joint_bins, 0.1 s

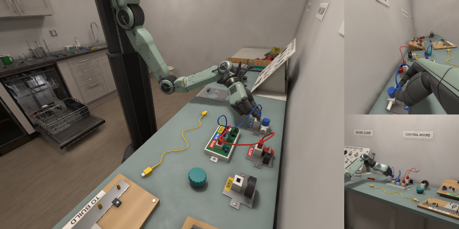R joints -35 23 93 -47 -78 109, 726 254 70, 68 29 -67, 43 -90 4, 5, tips 22 39 148, 21 71 150, 8 54 75, -13 52 67. Torso joints 612. Base. Camera 1008 -335 459, -72 42 -56, 54 84 -6

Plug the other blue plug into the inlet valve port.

128 128 126 127 129 128 0 129 136 123 130 120 123 128 128 129 128 127 129 128 128 128 128
